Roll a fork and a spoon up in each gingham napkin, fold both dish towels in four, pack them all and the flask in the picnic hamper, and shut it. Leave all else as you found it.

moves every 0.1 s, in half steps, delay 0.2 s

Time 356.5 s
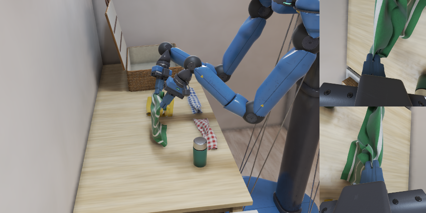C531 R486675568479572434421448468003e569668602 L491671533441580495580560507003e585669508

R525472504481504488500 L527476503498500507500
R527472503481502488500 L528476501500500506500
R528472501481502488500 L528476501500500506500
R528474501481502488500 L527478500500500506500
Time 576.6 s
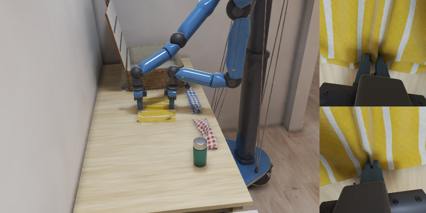C531 R455731627500600499497499400003e516643670 L501731625491600501505500600015e584678603

hold
L500508500
L500508500499500499495
hold
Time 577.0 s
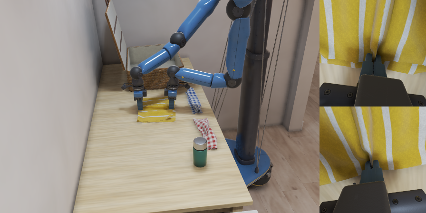C531 R455731627500600499497499400003e516643670 L501731625491600501505500600006e584678603

hold
hold
hold
hold
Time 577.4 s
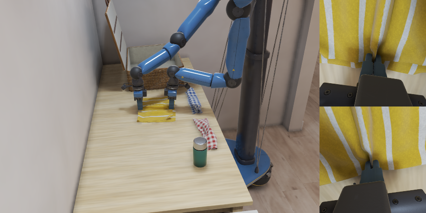C531 R455731627500600499497499400003e516643670 L501731625491600500505500600004e583678603

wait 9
R500496503 L500496500500500497500
R501482501503502500500 L497482500500500494500
R500464500 L496464501500500492500
R503450500500502500500 L497450500500500489500
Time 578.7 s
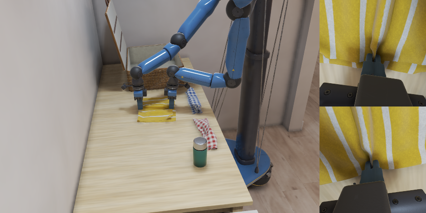C531 R456730627500600500497500400003e517645670 L501730625492600500505500600004e583678603

R507446502 L500446500499500490500
R504446502501502499500 L501446501499500493500
R503446500 L501446501
R503448500 L501450501
